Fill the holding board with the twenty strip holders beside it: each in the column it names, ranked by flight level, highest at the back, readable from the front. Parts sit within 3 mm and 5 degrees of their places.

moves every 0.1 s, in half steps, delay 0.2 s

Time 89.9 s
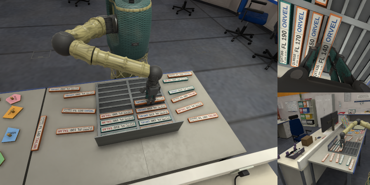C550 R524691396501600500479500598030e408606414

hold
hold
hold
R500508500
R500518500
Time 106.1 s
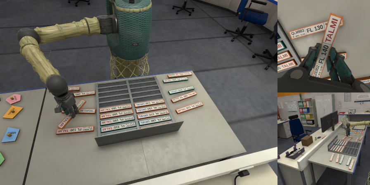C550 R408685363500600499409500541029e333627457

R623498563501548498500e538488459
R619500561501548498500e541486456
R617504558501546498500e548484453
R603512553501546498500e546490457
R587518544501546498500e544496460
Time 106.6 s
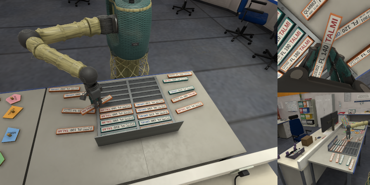C550 R443686382500600499440501580029e342623448

R566522533502540496500
R547522523501532498500
R526516514501520498500
R512508507500510500500
R504502502
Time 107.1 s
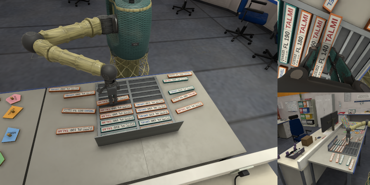C550 R464691393501600500475500597029e353622438

hold
hold
R502508501
R500518500
R500524500
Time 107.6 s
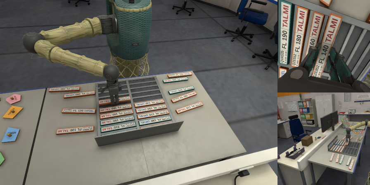C550 R466692394501600500479500598029e354622437

R500524500499500497500
R502520501e497514501
R501514503500500500500e498514499
R499508502
R500504500500500500510
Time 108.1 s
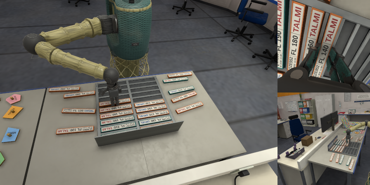C550 R466698394502600500479501598029e354624437

R502500501500500500504
hold
hold
R500500500
hold
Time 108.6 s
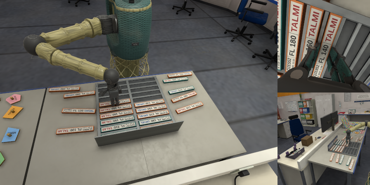C550 R466699394501600500479500598034e354625437

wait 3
R502492501
R500480500
R494462494
R485450485
R467456469e483494516
R447468451500502500507
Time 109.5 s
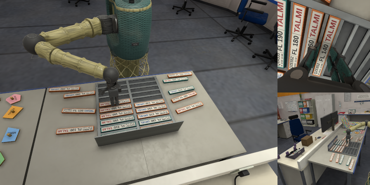C550 R465694393501600500479500598034e353623437

R427484434500504500500
R414494420e474506523
R409500415499504502500e479512518
R408500414499504502500e483510516
R409500415499504502500e487508511
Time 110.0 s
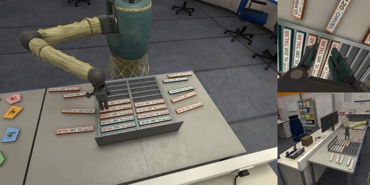C550 R449687378502600500481500598041e347622443

R414500420499504502500e492506507
R422502426499504502500e496506503
R432506436499504502500
R446514448497504501500
R458520459497504501500
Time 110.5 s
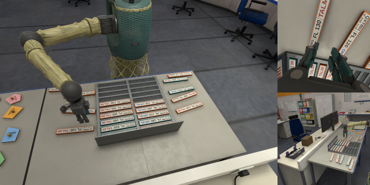C550 R424688355501600500484500599041e344625445

R470522471
R481518481499502502500
R491512491
R497506496
hold
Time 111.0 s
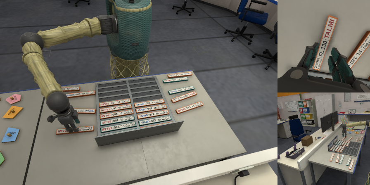C550 R413693345501600500487500599041e345626444

hold
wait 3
R502498501
R504496502
hold
hold
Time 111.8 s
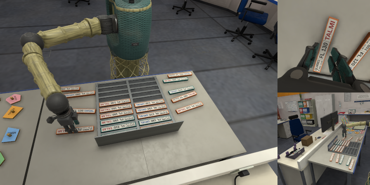C550 R413693344501600500488501599041e345626444

hold
R500508500
R500518500
R500524500e497516501
R500524500
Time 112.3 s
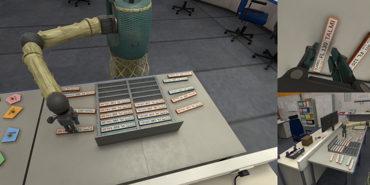C550 R413695344501600500488501599041e345626444

R502520501
R502512501
R502506501
R501502503498500499482
hold
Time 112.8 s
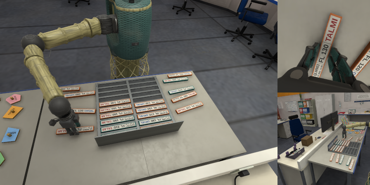C550 R413700344501600500488500599041e345629443

hold
hold
hold
R500490500
R502478501500500500490
R508460506
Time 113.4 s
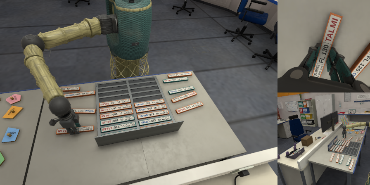C550 R413700344501600499488501599030e345629444

R516446517
R529448536
R546460554502498501500e493490510
R562478571502496501500e489498512
R575490585e490500510
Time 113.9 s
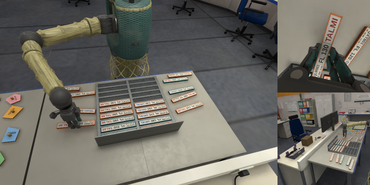C550 R417689350501600499488502599029e344625445

R579496594502496501500e494496506
R582500596e499494502
R582500596503496499500e504494497
R582500596503496499500e509496491
R581500595501496498500e514498487
